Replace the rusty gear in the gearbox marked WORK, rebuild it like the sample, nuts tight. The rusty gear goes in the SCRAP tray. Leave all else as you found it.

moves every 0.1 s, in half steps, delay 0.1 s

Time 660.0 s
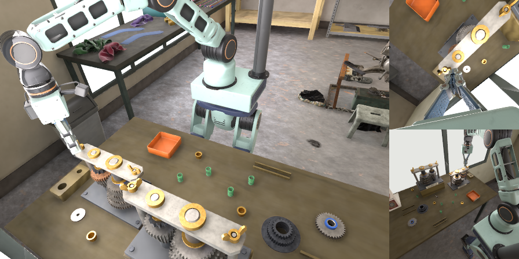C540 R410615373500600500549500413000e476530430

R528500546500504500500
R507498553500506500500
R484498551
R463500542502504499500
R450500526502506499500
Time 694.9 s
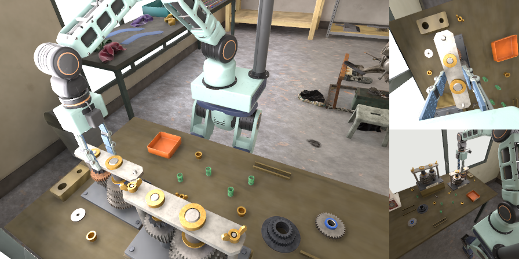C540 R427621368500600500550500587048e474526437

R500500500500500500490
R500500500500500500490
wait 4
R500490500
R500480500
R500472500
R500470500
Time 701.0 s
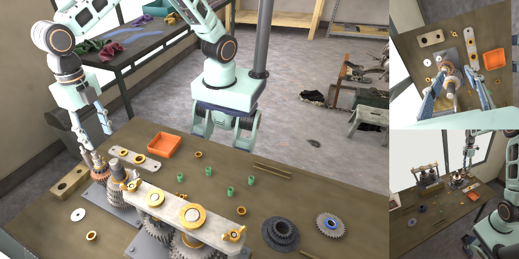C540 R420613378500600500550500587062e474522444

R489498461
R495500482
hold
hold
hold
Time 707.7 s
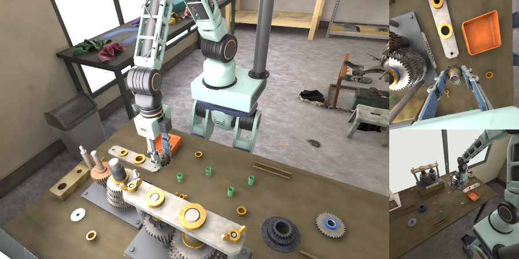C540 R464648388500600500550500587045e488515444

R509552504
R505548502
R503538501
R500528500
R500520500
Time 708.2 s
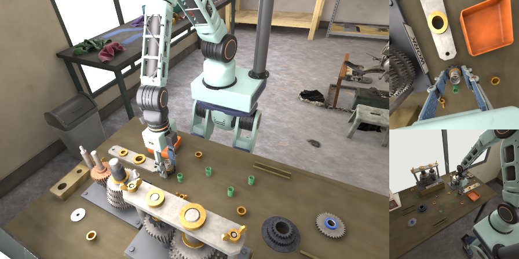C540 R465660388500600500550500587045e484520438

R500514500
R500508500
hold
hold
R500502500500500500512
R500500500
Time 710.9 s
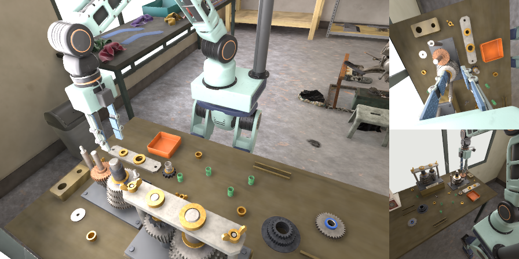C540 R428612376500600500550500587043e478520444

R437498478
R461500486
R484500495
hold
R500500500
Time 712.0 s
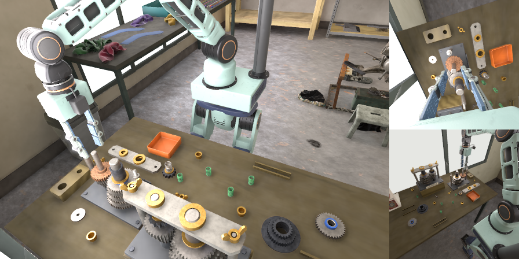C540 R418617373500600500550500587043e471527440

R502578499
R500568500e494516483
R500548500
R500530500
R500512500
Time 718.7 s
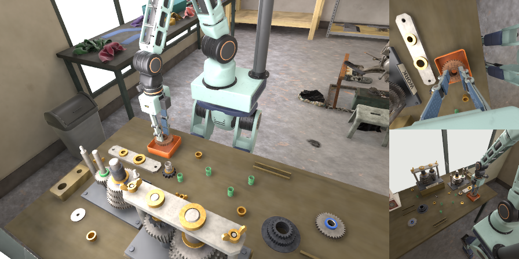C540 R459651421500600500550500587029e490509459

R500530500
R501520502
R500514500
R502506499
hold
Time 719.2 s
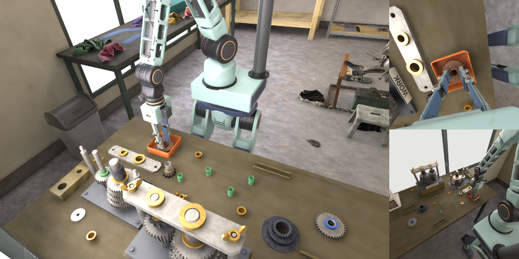C540 R459658421500600500550500587029e487512455

hold
hold
R500502500500500500512
R500500500
hold
hold
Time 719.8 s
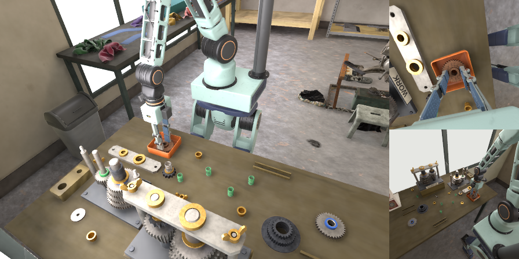C540 R459658420500600500550500587041e487512455

hold
hold
hold
R500486500
R502470499
R507454496
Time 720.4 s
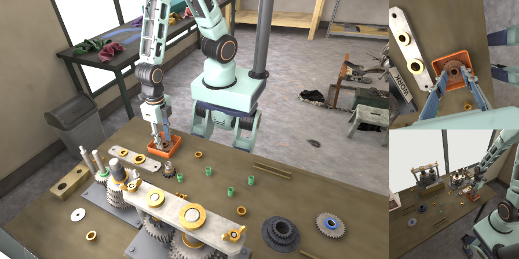C540 R459655420500600500550500587041e489510457

R517446489500500500503
R534460474500500500503
R553478459502500499503
R569494447
R582500440
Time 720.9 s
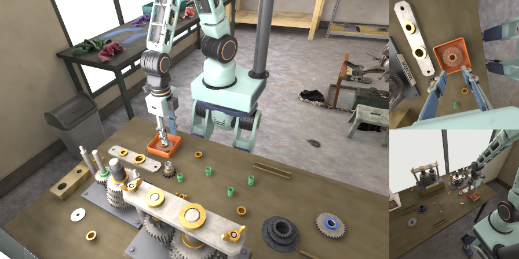C540 R471646412500600501550500587044e498507459

R585502438
R586502436
R586502436
R586502436
R587502437
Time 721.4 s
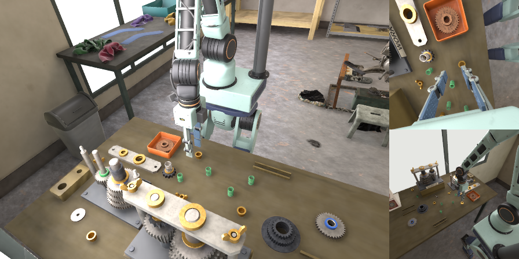C540 R494646395500600501550499587044e503509450

R586500436
R586500436
R588502435
R586502436
R585500438
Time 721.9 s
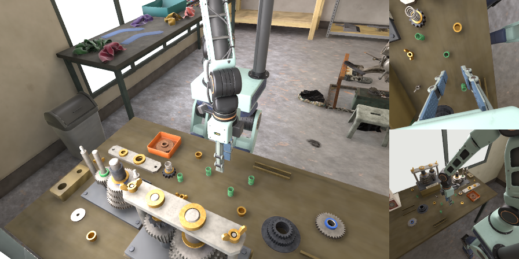C540 R517647377500600501550499587044e508514437

R585500438
R588502435
R588502435
R586500436
R586500436
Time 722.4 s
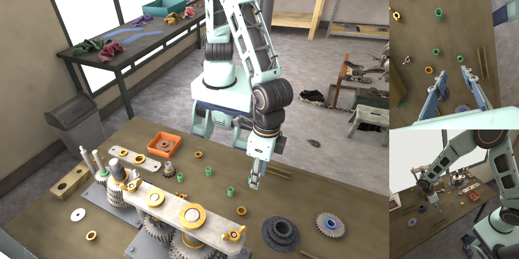C540 R541647360500600501550499587044e517522423

R584502437
R587502437
R587502437
R586502436
R584502437
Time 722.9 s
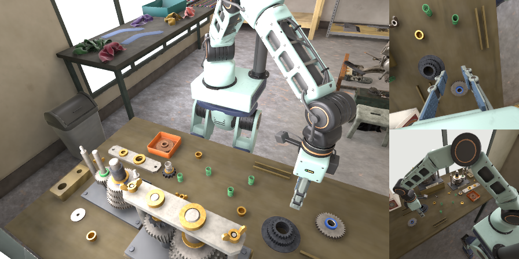C540 R564647342499600501550499587044e529536410

R578500442
R568500449
R553500459
R537502472
R520500485
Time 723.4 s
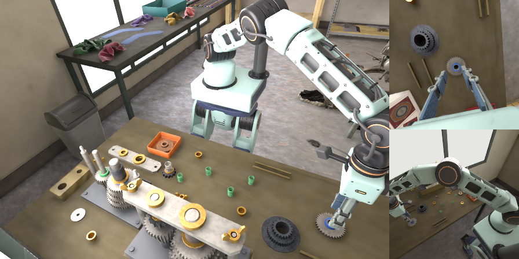C540 R581647330499600501550499587044e540551402

R506500495497500499500
hold
hold
R497510504
R496524509
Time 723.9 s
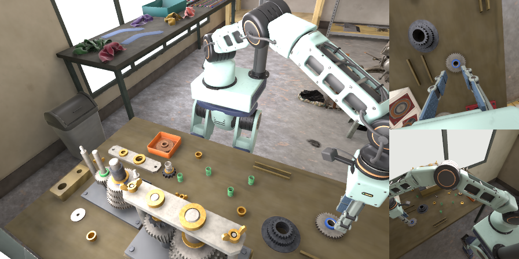C540 R582648330500600500550500587044e541551402

R492538515
R492546515
R495540512
R498526505
R500512500
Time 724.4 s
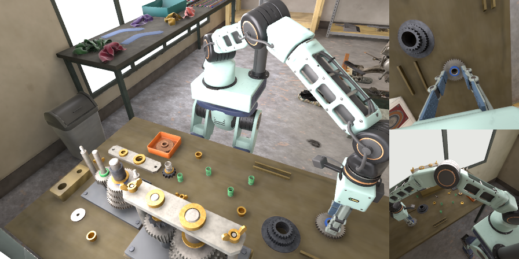C540 R580658333500600500550500587044e540552402

hold
hold
R501500502500500500460
R500500500500500500460
R500500500500500500460
R500500500500500500464
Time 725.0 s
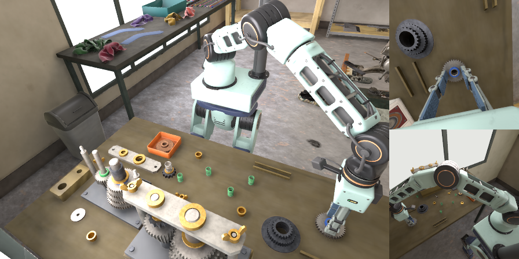C540 R580658333500600500550500587031e540552402

hold
hold
hold
hold
R500486500
R498468501
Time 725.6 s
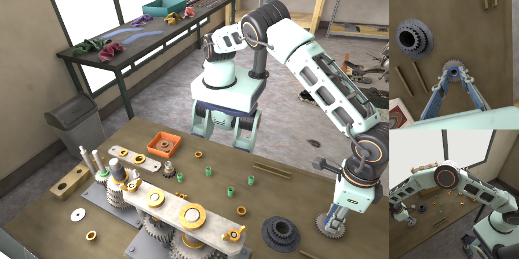C540 R580658333500600500550500587029e540552402

R490442503
R474426507
R448430513
R424444519
R407458521
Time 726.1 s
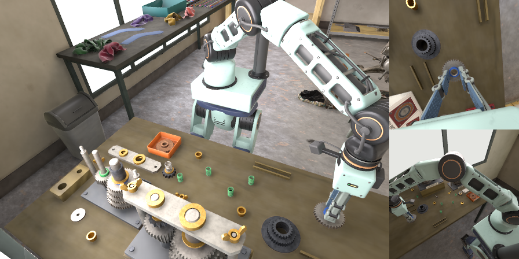C540 R572643335500600499550500587029e532539408

R402466523
R400470524
R398468525
R398468525
R397468523
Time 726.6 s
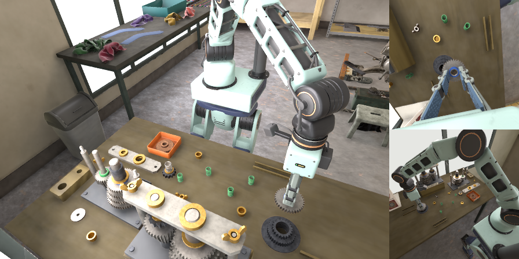C540 R545634341500600499550500587029e517526418

R398470525
R397470526
R398470525
R397468523
R397468523
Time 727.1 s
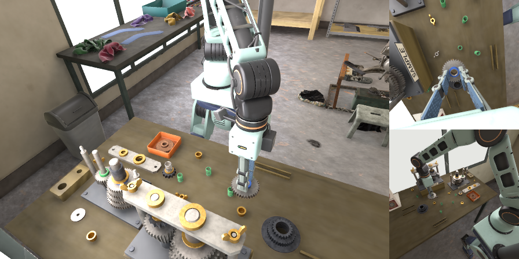C540 R518626348500600500550500587029e506519429

R397468523
R398470525
R398470525
R398468525
R398468525
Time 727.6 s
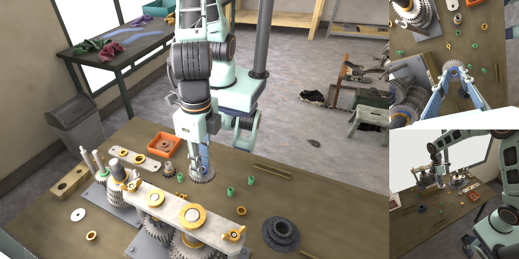C540 R490618355500600500550500587029e498515437

R398470525
R397472523
R396474524
R396478526
R394484525
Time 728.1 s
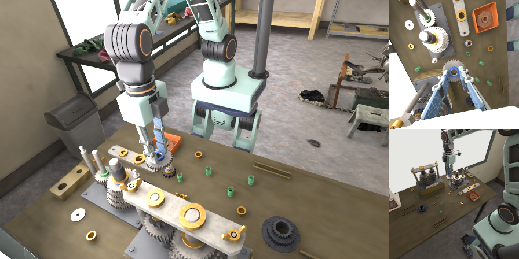C540 R462610362500600500550500587029e490516441

R396488524
R397492523
R408494522
R432494517
R458496510
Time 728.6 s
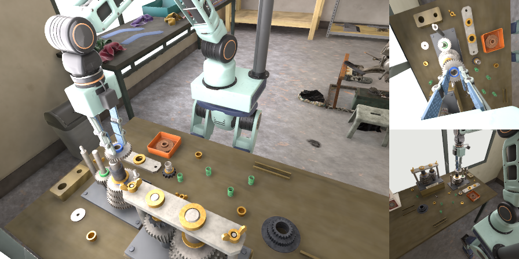C540 R435608368501600500550500587029e480520441

R482498505
hold
hold
hold
R500498500
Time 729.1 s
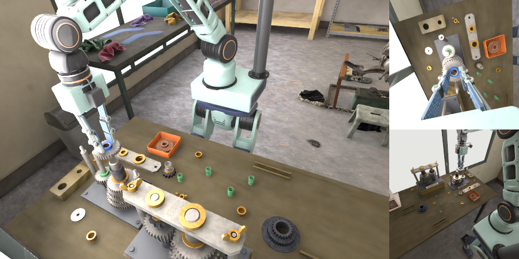C540 R431608369500600500550500587029e479521441

R498498501
R488500504
R477502507
R460504514
R447506518
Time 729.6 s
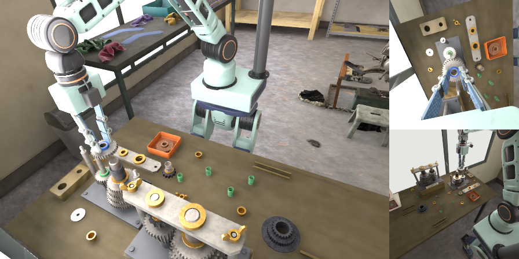C540 R426608371500600500550500587029e477522441

R452504516
R469504509
R487508505
R496514502
R500518500
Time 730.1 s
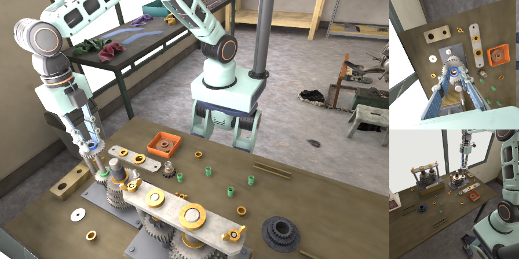C540 R419611373500600500550500587029e473525441

R502522499
R500526500
R499534498
R499540498
R499544498
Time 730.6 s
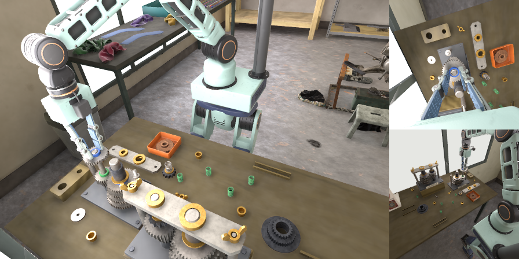C540 R419620373500600500550500587029e471527440

R499546498
R499546498
R497544499
R497540499
R500530500
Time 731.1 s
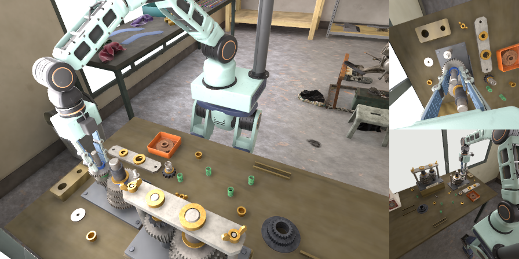C540 R418632373500600500550500587029e469530437

R500518500
R500508500
hold
hold
R500502500500500500512
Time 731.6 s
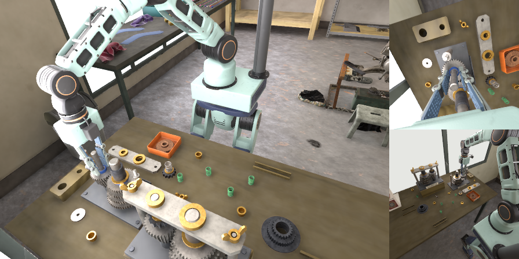C540 R418634373500600500550500587029e468531437

R500500500
hold
hold
hold
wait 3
R500486500
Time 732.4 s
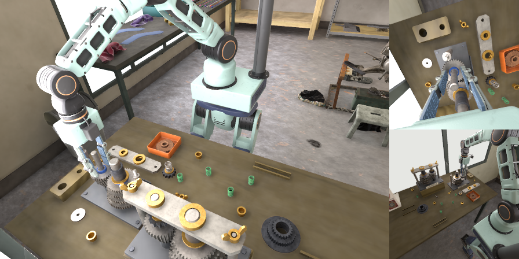C540 R418634373500600500550500587041e468531437

R500470500
R500444500
R500428500
R504420503
R508426503500500500520
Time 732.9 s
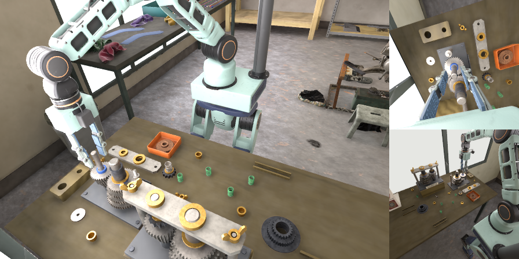C540 R418619373500600500550500587041e471527439

R524446508
R542468512
R565492521
R583510527
R590528530
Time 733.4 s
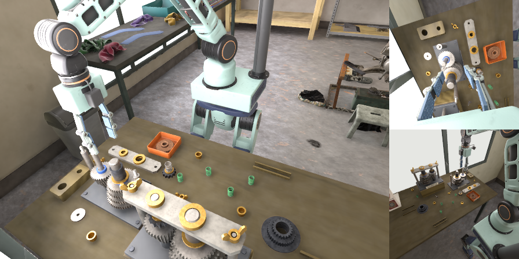C540 R432612377500600500550500587061e481517446

R588542531
R579560527
R570572523
R566578523
R563580522
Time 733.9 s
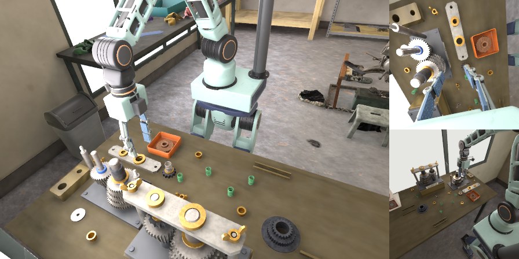C540 R453629384500600500550500587061e489512450

R559576519
R553570516
R538552512
R522532509
R512514505
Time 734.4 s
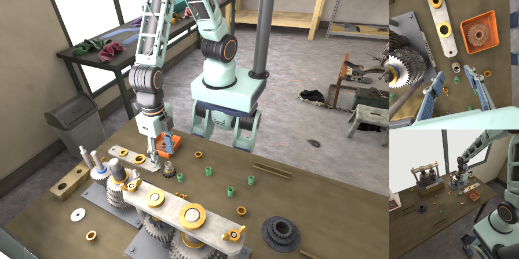C540 R465645388500600500550500587061e490514446

hold
hold
hold
R500500500500508500486
R500504500500516500500
R500514500500516500500
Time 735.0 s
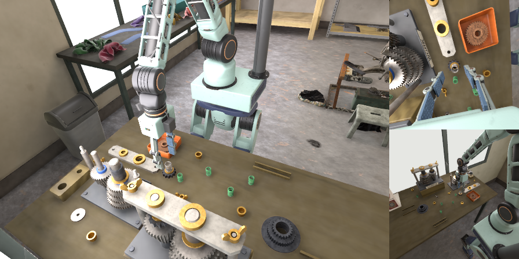C540 R466646388500600500553500585056e490514446

R500528500500512500500
R499544498
R499554498
R500546500
R500528500
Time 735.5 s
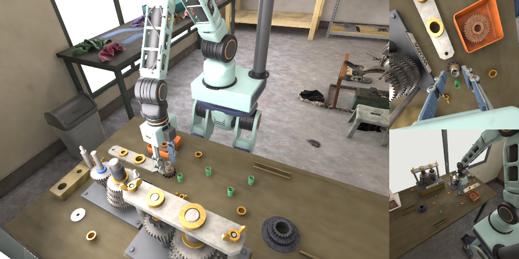C540 R466656388500600500559500580047e486518439

R500512500
hold
hold
R500498500500500500487
hold
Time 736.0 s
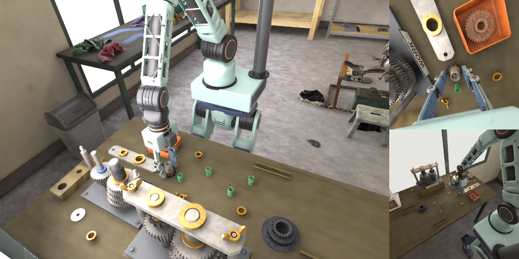C540 R466658388500600500559500581047e486519438

hold
hold
R500500500500500500527
hold
hold
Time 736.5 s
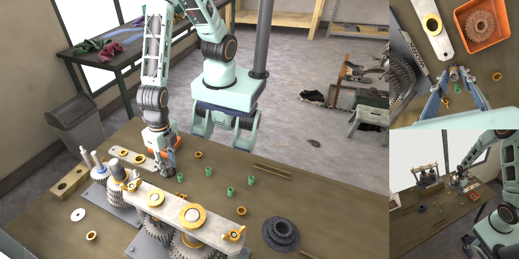C540 R465658388500600500559500581045e486519438

hold
hold
hold
R500498500
R500488500
R500474500
